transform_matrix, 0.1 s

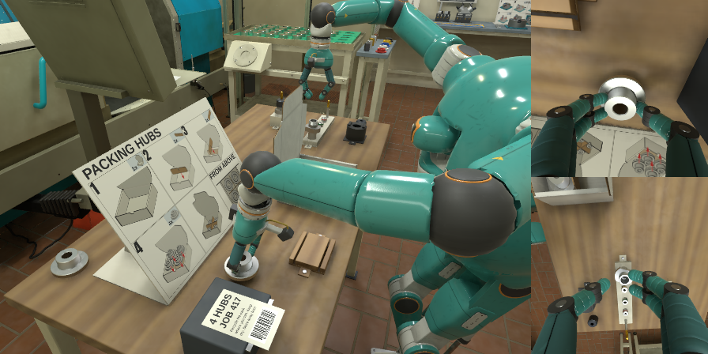R 425 -331 1060, 1 0 -100, 96 -28 1, 25, tips 0 -21 146, 12 20 147, -12 20 147. L 563 274 901, 19 -14 -97, 25 96 -8, 35, tips 0 29 145, 12 -23 146, -12 -23 146. Base. Camera 453 795 1422, 10 -85 -52, -99 -12 1
right matrix: 0.280 0.960 0.008 0.425 0.960 -0.280 0.003 -0.331 0.006 0.007 -1.000 1.060; gripper: 0.025; thumb: 0.000 -0.021 0.146; index: 0.012 0.020 0.147; middle: -0.012 0.020 0.147
left matrix: -0.949 0.249 0.194 0.563 0.225 0.965 -0.135 0.274 -0.221 -0.085 -0.972 0.901; gripper: 0.035; thumb: 0.000 0.029 0.145; index: 0.012 -0.023 0.146; middle: -0.012 -0.023 0.146
base: 0.000 0.000 0.000

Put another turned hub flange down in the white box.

right matrix: 0.280 0.960 0.009 0.424 0.960 -0.280 0.004 -0.331 0.006 0.008 -1.000 1.061; thumb: 0.000 -0.022 0.146
left matrix: -0.928 0.324 0.184 0.544 0.295 0.941 -0.167 0.254 -0.227 -0.101 -0.969 0.933; gripper: 0.020; thumb: 0.000 0.008 0.139; index: 0.012 -0.007 0.141; middle: -0.012 -0.006 0.141
